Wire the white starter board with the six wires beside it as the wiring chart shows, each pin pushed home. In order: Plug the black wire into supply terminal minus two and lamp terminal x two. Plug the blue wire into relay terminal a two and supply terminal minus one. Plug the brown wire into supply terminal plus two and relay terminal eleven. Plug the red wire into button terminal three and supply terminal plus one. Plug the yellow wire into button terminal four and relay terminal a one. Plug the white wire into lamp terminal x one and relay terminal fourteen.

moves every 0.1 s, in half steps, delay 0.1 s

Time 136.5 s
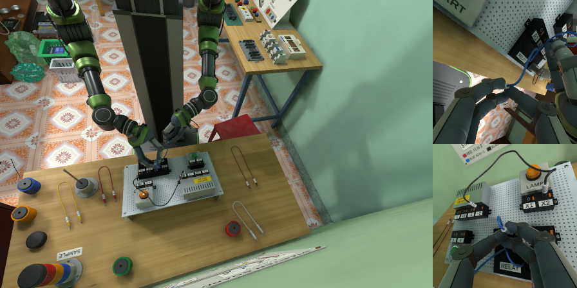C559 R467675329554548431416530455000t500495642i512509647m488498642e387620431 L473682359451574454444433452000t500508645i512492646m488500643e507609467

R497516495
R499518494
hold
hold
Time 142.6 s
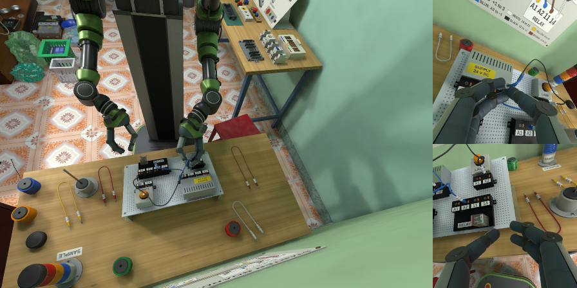C559 R436679345530560425405514473016t500483646i512516647m488516646e395608457 L498661325500547412410461479000t500507645i512492646m488500643e506614459

L505530488
L504524491
hold
hold
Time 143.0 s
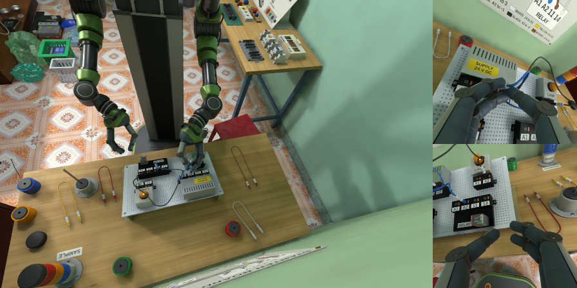C559 R436679344530560425405514473016t500483646i512516647m488516646e395608457 L499666324500547412411460479000t500507645i512492646m488500643e505615456

hold
hold
L500502500
L502504499497500499500
L501506497496500500500
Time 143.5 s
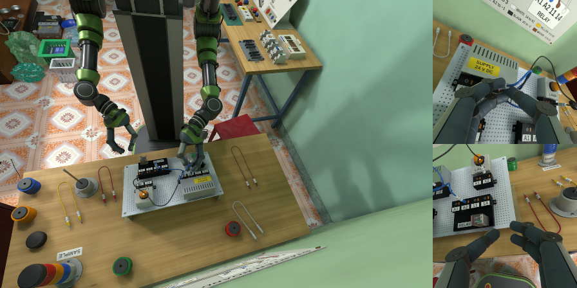C559 R436679345530560425405514473016t500483646i512516647m488516646e395608457 L499667323500547412411460479000t500507645i512492646m488500643e505615456

L502506496
L501504497
L501504497
L499506498
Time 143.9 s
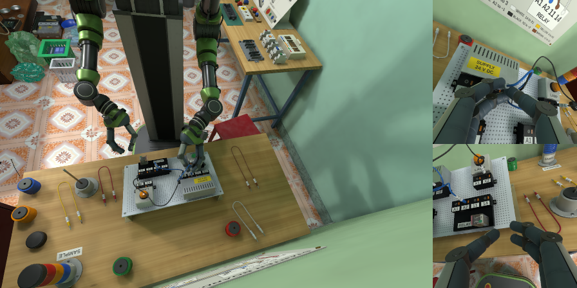C559 R436679344530560425405514473016t500483646i512516647m488516646e395608457 L499667323500545411411459480000t500507645i512492646m488500643e505616455

hold
L500506500
L502504499
L501506497
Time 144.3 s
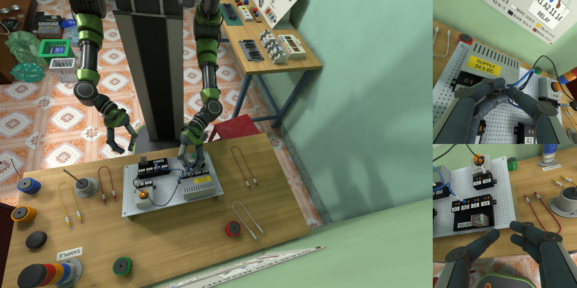C559 R436679344530560425405514473016t500483646i512516647m488516646e395608457 L499668323499545411411459480000t500507645i512492646m488500643e505616454

L501506497
L501506497
hold
hold
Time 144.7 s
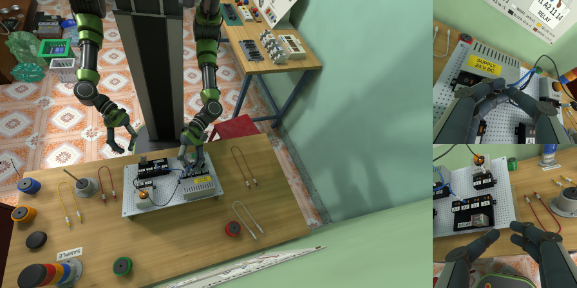C559 R436679345530560425405514473016t500483646i512516647m488516646e395608457 L499669322500545411411459480000t500507645i512492646m488500643e505616454

hold
L501506497t500479489i500525485m500512493
L502508496t500475485i500528482m500516490
L501512495i500529482
L503512494
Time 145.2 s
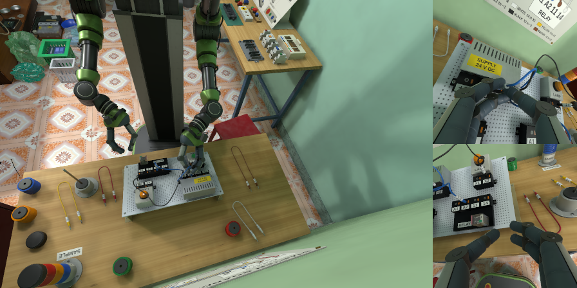C559 R436679345530560425405514473016t500483646i512516647m488516646e395608457 L499670322500545411411459480000t500507644i512492646m488503642e505616453

L501510495
L501508495
hold
hold
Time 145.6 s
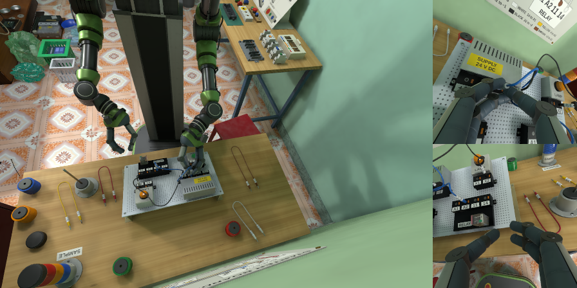C559 R436679345530559425405514473016t500483646i512516647m488516646e395608457 L499670322500544410411459480000t500506644i512492646m488503642e505617453

L501508495
L502510492t500475485i500530481m500514491
L502512492
L502514492
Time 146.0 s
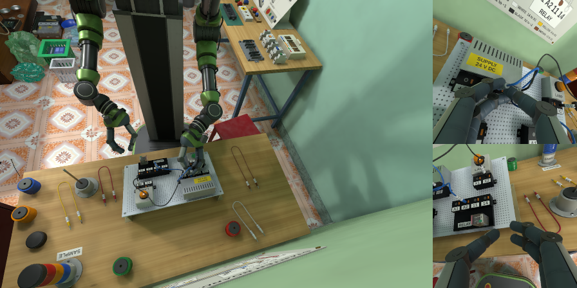C559 R436679345530559425405514473016t500483646i512516647m488516646e395608457 L499671321499544410411459480000t500506644i512492646m488503642e505617452

hold
hold
hold
hold
L504510495
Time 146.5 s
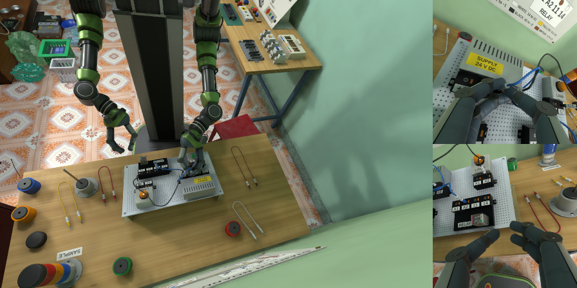C559 R436679345530559425405514473016t500483646i512516647m488516646e395608457 L499671321499544410411459480000t500506644i512493645m488503642e505617451

L504512495
L503514494
L505516493
hold
hold
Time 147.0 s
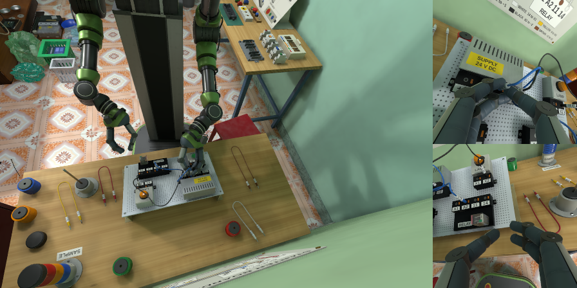C559 R435679345530559425405514473016t500483646i512516647m488516646e395608457 L499672321499544410411459481000t500507644i512493645m488503642e505617451

Lt500471480i500524487
hold
hold
R502496503 L503506498t500485492i500513494m500507496
R504490514500498500500 L503500501t500500501i500501500m500500501
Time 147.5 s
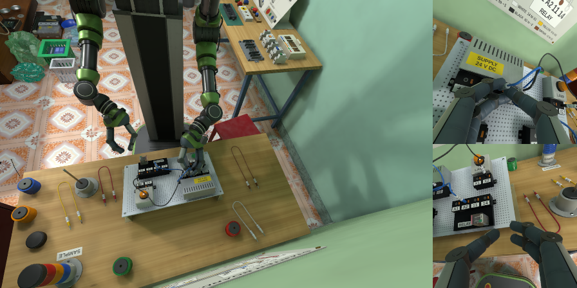C559 R435679345530559425405514473016t500483646i512516647m488516646e395608457 L499672321499544410411459481000t500506643i512493645m488504642e505617451

R505480532500496500500 L503500501t500502500i500499500m500498500
R506472545498492501500 L501500502t500502500i500498500m500497500
R506470550498492501500 L501496513t500503500i500497500m500496500
R504474546497492499500 L500486528t500506500i500494500m500489501
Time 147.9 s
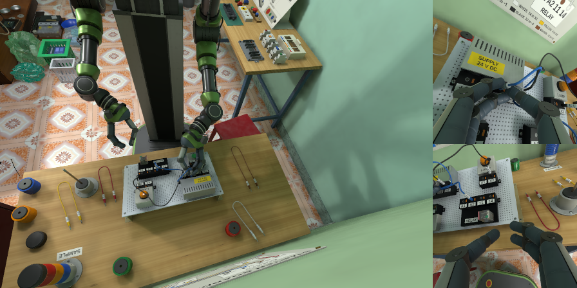C559 R436676350532559426405513470016t500483646i512516647m488516646e394606461 L500672321500545411411459480000t500510644i512491646m488501642e505617452

R504480535 L501468550499500498500t500507501i500492501m500487503
R502486524497496499500 L506448561498498497500i500495501m500488503
R503492512 L520430535493494492500t500502501m500491503
L533418490488492488500
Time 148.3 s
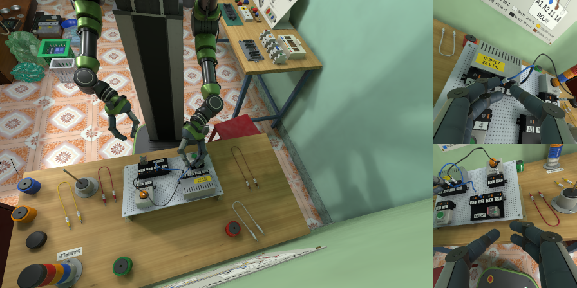C559 R437672356534558426406513467016t500483646i512516647m488516646e394602466 L500666329501544410411460480013t500517645i512484646m488489645e503614458

L544428437485490486500
L550448404486492485500m500498501
L556470386486492485500
L562480385488492484500
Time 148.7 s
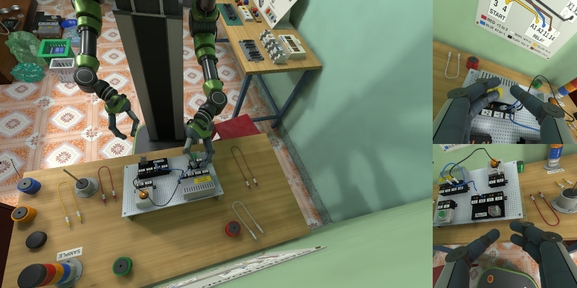C559 R437672356534558426407513467016t500483646i512516647m488516646e394601467 L507655320508537408409466478015t500517645i512484646m488485646e501614457

R500500500 L570486397488494484500
L572490414491496484500
L570494434493498488500
L561498450495498491500
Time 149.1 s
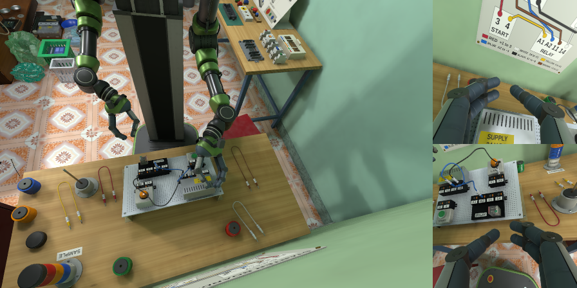C559 R437672356534558426407513467016t500483646i512516647m488516646e394601467 L518653303514530406407472477016t500517645i512484646m488484647e502621441

L547500466497498495500
L534500478498498497500
L516500488
hold
